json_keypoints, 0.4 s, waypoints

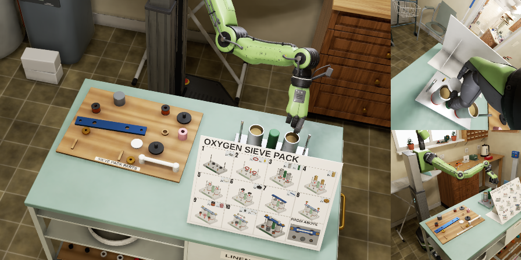R 536 -604 181, 0 0 -100, 10 -100 0, 22, tips 16 21 106, 17 72 108, 6 44 65, -10 41 58. Base. Camera 499 -1773 1500, -16 61 -78, 95 30 4
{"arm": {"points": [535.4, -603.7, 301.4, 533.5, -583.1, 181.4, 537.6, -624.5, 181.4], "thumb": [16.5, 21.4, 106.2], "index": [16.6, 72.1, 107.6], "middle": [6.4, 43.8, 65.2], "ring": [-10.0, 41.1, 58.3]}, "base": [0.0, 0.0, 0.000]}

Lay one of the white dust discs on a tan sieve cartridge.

{"arm": {"points": [535.8, -603.8, 277.1, 534.6, -590.5, 157.1, 537.2, -617.5, 157.2], "thumb": [16.4, 23.3, 105.5], "index": [16.7, 68.0, 106.3], "middle": [6.3, 43.8, 65.1], "ring": [-10.0, 40.1, 59.7]}, "base": [0.0, 0.0, 0.001]}
